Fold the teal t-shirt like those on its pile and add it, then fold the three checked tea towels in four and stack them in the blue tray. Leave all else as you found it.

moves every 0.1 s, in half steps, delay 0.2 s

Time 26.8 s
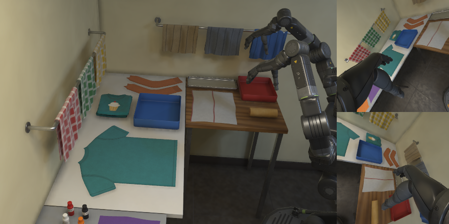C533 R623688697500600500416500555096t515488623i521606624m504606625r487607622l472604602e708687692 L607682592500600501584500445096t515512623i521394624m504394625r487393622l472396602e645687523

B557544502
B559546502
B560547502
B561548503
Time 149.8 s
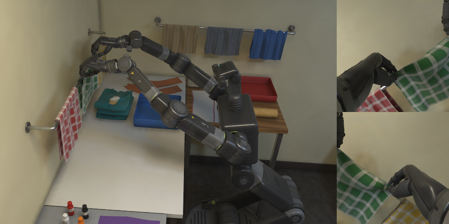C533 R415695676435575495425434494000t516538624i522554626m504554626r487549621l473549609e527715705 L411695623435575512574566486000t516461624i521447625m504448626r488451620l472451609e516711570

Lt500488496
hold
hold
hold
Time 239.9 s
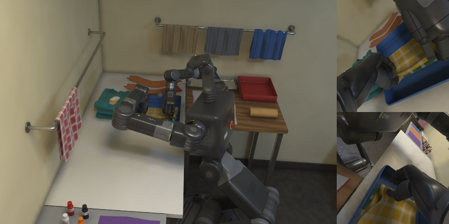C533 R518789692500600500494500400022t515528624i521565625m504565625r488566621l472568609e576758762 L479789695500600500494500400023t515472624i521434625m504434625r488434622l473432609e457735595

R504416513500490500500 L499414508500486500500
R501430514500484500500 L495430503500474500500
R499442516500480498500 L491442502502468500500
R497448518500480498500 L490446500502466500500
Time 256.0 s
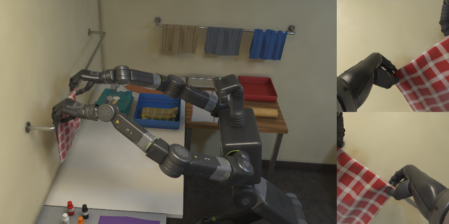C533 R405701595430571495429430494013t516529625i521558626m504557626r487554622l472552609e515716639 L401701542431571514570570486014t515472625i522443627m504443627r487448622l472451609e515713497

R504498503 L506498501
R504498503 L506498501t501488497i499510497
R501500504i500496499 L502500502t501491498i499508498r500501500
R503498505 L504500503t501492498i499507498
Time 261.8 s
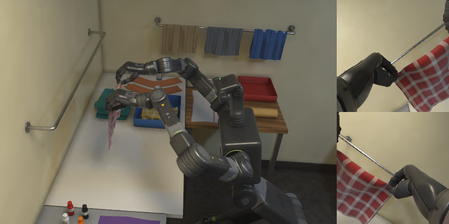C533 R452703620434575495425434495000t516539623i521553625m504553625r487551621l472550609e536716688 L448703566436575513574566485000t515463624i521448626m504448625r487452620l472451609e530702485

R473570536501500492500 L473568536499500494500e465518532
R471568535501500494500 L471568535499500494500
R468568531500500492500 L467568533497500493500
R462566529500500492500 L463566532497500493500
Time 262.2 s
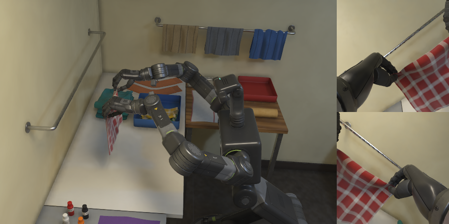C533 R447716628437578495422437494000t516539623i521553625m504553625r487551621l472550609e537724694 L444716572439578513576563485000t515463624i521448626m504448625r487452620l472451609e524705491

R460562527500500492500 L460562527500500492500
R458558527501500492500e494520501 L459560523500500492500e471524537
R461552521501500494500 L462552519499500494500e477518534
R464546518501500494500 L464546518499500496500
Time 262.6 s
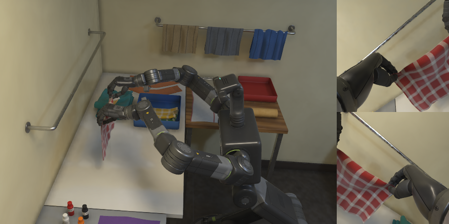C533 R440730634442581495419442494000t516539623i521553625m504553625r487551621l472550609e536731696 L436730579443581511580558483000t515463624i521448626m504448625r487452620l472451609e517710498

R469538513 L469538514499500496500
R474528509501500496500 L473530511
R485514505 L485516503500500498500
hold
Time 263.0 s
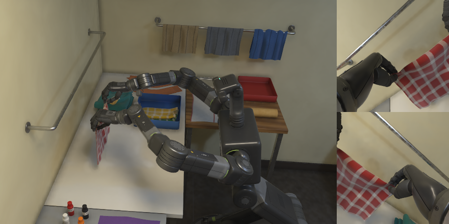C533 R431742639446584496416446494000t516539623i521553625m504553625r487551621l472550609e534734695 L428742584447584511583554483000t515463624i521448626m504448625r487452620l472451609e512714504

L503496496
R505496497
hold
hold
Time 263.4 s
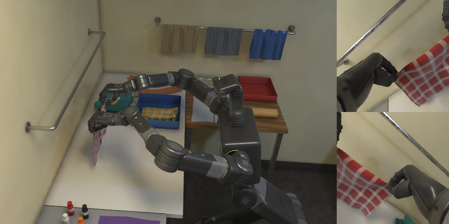C533 R429744640447585496415447493000t516539623i521553625m504553625r487551621l472550609e533735694 L426744585448585511583553483000t515463624i521448626m504448625r487452620l472451609e511716506

hold
R501496494 L503498496
L503496494
hold
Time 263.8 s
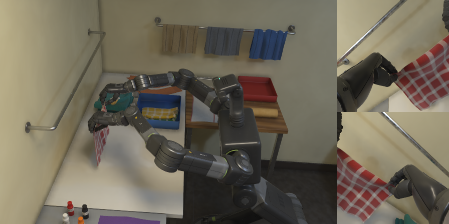C533 R429744640447585496416447494000t516539623i521553625m504553625r487551621l472550609e533735694 L425744585448585511583553483000t515463624i521448626m504448625r487452620l472451609e511716506

hold
R502498498 L502498498
hold
hold
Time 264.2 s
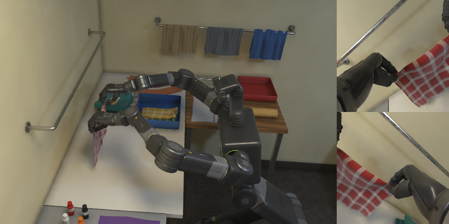C533 R429744639447585496416447494000t516539623i521553625m504553625r487551621l472550609e533735694 L426744584448585511583553483000t515463624i521448626m504448625r487452620l472451609e511716505

hold
hold
hold
hold
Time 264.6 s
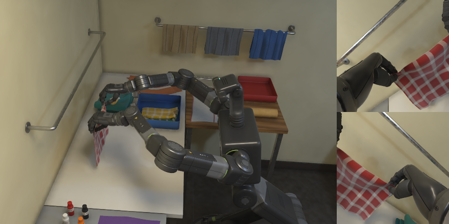C533 R429744639447585496416447494000t516539623i521553625m504553625r487551621l472550609e533735694 L426744584448585511583553483000t515463624i521448626m504448625r487452620l472451609e511716505

hold
hold
hold
hold
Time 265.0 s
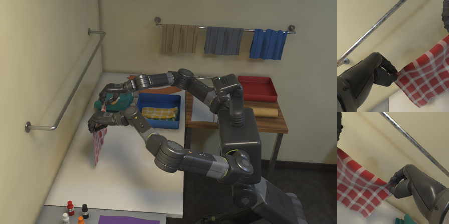C533 R429744639447585496416447494000t516539623i521553625m504553625r487551621l472550609e533735694 L426744584448585511583553483000t515463624i521448626m504448625r487452620l472451609e511716505

hold
hold
R504510499 L504512499
R509526498 L507528497
R515544497 L513544496
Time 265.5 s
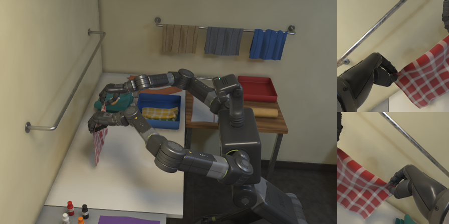C533 R429744639447585496416447494000t516539623i521553625m504553625r487551621l472550609e533735694 L426744584448585511583553483000t515463624i521448626m504448625r487452620l472451609e511716505

R519550497 L521548498
R531550496e517522519 L533550498e496516487
R543548496e522518522 L543548496e501512484
R554540496 L552542495e501510484
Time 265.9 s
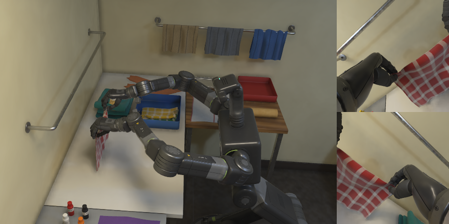C533 R432753639447585496416447494000t516539623i521553625m504553625r487551621l472550609e534739696 L428753584448585511583553483000t515463624i521448626m504448625r487452620l472451609e510719504

R558540497 L558540495
R556536494 L558536495
R556540494 L556540494
R554542494 L554544496500500500500
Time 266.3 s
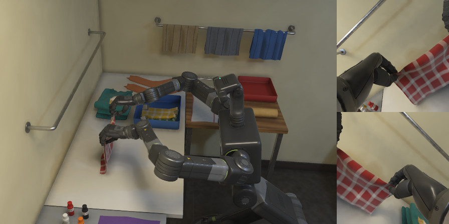C533 R442762639447584496416446494000t516539623i521553625m504553625r487551621l472550609e540742701 L439762584448585511583553483000t515463624i521448626m504448625r487452620l472451609e510721500

R552544495500500502500 L552544495500500502500e497516493
R550544495 L552544495e497516495
R552546495500500502500 L552546495500500502500e494522499
R552544495500500502500 L552546495502500502500e494522501
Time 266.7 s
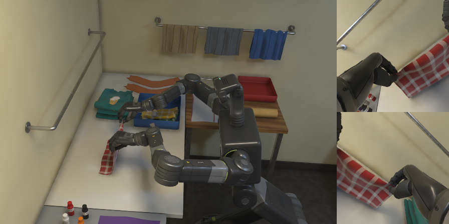C533 R452771638446584496416446494000t516539623i521553625m504553625r487551621l472550609e545747705 L449771583447584511582554483000t515463624i521448626m504448625r487452620l472451609e510725497

R552550495 L550550495502500502500
R550546495500500502500 L550548495
R550548495502500502500 L550548495500500502500
R550546495 L552546495
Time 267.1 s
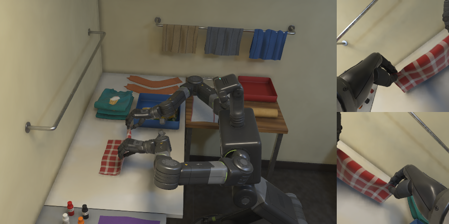C533 R462781637445583495417445494000t516539623i521553625m504553625r487551621l472550609e550752709 L459781582445583511581556484000t515463624i521448626m504448625r487452620l472451609e509729497

R552546495500500502500 L551544497502500502500e490528510
R550544495499500504500 L549544497502500502500e490528512
R550542495 L547544497499500504500e489530516
R545540496500500502500 L545540496e489532514
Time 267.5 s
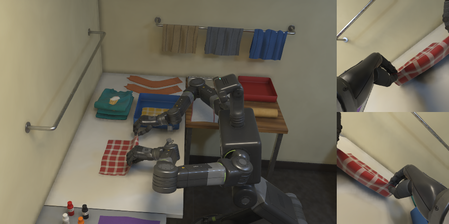C533 R472790637443582495418443494000t516539623i521553625m504553625r487551621l472550609e555757711 L469790582444582512581557484000t515463624i521448626m504448625r487452620l472451609e507736498

R540534495500500502500 L542534496502500502500e492528513
R533530496 L534530494
R527522497 L525524497
R517512497 L517514497
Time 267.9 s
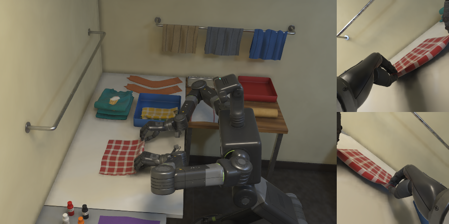C533 R480798636442581495419442494000t516539623i521553625m504553625r487551621l472550609e559762712 L476797581443581512580558484000t515463624i521448626m504448625r487452620l472451609e505742501

hold
L502498498
hold
hold
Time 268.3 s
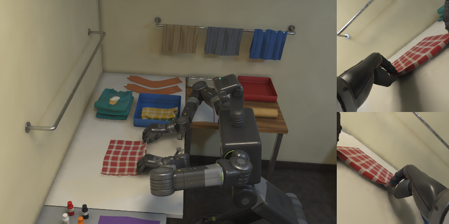C533 R483801636442581495419442494000t516539623i521553625m504553625r487551621l472550609e561763712 L480801581443581512580558484000t515463624i521449626m504448625r487452620l472451609e504745502

L502498498500500502500
hold
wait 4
R502498498501500496500e496490499 L500498498499500494500
R502498498502500490500t500506498i500499499m500501499r500504501l499505500 L500496498498500487500t501493497i500504498m500500499r500495501l499495501
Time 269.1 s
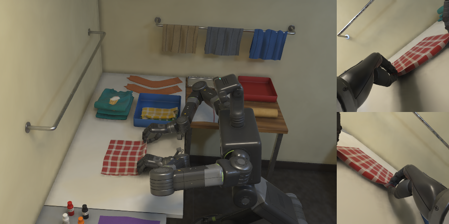C533 R483801636442581495419442494000t516539623i521553625m504553625r487551621l472550609e561763712 L480801581442581512579559484000t515463624i521449626m504448625r487452620l472451609e504745502

R505496497501500484500t500494500i500509500m500509500r500513501l499511501 L504496499497500483500t500504500i500492500m500490500r500488501l498485501
R507498497502500480500t499486501i500516500m500514500r500516501l500519500 L509498498495500481500t500513501i500488499m500484500r500484501l500482500
R509496496502498478500t499483502i500517501m500515501r500512500l500515500 L511498498496500479500t500515501i500482500m500483500r500483500l501485500
R511496496502500476500t499488501i500511500r500510500l501508499 L511496498496500477500m500489500r500488500l501491499e505476495
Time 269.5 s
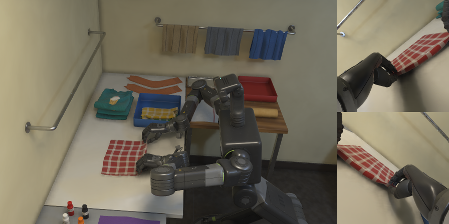C533 R484801636447585496416447494001t516539623i521555625m504556625r487555621l471555610e560761712 L480801581448585511583553483001t515462623i521447626m504446625r487447621l471446610e505744501

R513494496502500476500i500504500m500504500l501506499 L511494498496500477500t500505500r500493500l501493499
R513490498503500474500t500499500 L511488498494502477500i500498500m500499500
R513476498503494472500r500501500 L511476498493506472500
R511462498504486470500 L511462498491512470500
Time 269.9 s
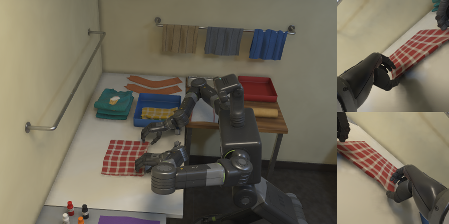C533 R486801636461592497408461493032t515524624i521570625m504570625r487570622l472569609e558758712 L482801581461592508590539482032t515477624i521430625m504430625r487430621l472431609e506740500

R509456498505482472500 L511456498493516472500
R507456497505478474500 L511458498494518477500
R501460494504472480500 L509462494495520483500
R495462493502468488500e502472500 L508462487496522487500e527472466
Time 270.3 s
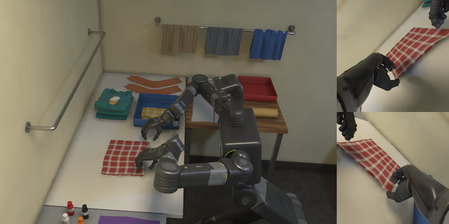C533 R489795636482598498403482483032t515523624i521570625m504570625r487571622l472573609e557751712 L485794581482598505594518472033t515477624i521430625m504429625r487429621l473427609e509732495

R494466489503466493500 L510466481498522491500e527472464
R492466486503466493500 L508466477497522493500e526480458
R491470482503466493500 L507470475497522493500
R492472480503466493500 L503472472497520493500
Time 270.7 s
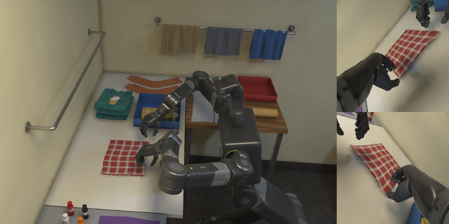C533 R488788634491600497408491462032t515523624i521570625m504570625r487571622l473573609e557746712 L487788578491600504590509458033t515477624i521430625m504429625r487429621l473427609e513727489

R496476477503464494500 L501478472497520493500
R499478475503464496500 L501480472497520495500
R504482470500464498500 L500482469498520498500
R507482463500464500500 L500482465498520498500
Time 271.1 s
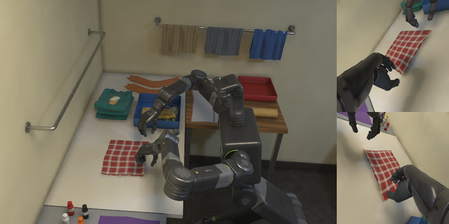C533 R487783630497600498420496440032t515523624i521570625m504570625r487571622l472573609e553743710 L488783573496600502583504445033t515477624i521430625m504429625r487429621l473427609e519725481

R511484453500464500500 L499484461500518498500
R515484444502466500500 L500484459500518500500
R518484434502466500500 L498484457500518500500
R522484429502464500500 L496484457498520500500
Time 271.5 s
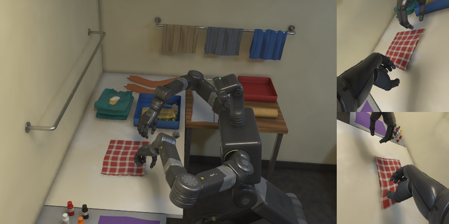C533 R487780624498600498435497424032t515523624i521570625m504570625r487571622l472573609e548743707 L488780567498600502576503435033t515477624i521430625m504429625r487429621l473427609e524727473

R525486421500464500500e449490460 L497484453498520498500
R528486416500464498500e446486453 L497486451498518498500e535510466
R532486406500464498500e440486442 L496488446500518500500e537512466
R535486403500466500500e439486434 L496488446500518500500
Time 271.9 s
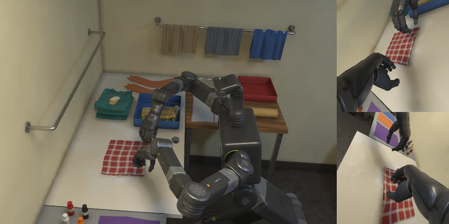C533 R491777610498600498455498411032t515523624i521570625m504570625r487571622l473573609e539741700 L487777559498600502567502426033t515477624i521430625m504429625r487429621l473427609e531730465

R537490399500468500500 L494490446498518500500
R537490399500468500500 L494490446498518500500
R537490399500470500500 L494490448498516500500
R537492401500472500500 L494492448498516498500
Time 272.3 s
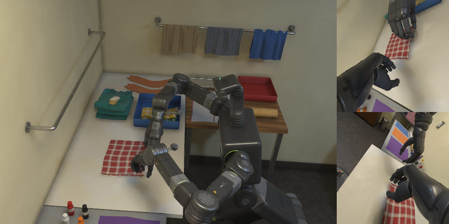C533 R499775588499600499481499402032t515523624i521570625m504570625r487571622l473573609e527739688 L485775546499600501556502417033t515477624i521430625m504429625r487429621l473427609e538733459

R539492400500472500500e456488410 L493492450500516498500
R539494401500474500500e462488409 L493492450500514500500
R539494401500474500500e467490404 L493492452498514500500
R538494403500476500500 L493494452498514500500
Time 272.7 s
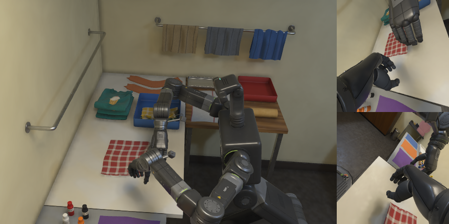C533 R506774567500600500501500400032t515523624i521570625m504570625r487571622l473573609e516737670 L483774536500600502546501411033t515477624i521430625m504429625r487429621l473427609e543736455

R538494405500476502500 L492496454498512500500
R538496407498478500500 L492496454500510500500
R537496413498480500500 L492496458500510500500
R532498425498482500500e499486418 L493496464498510500500
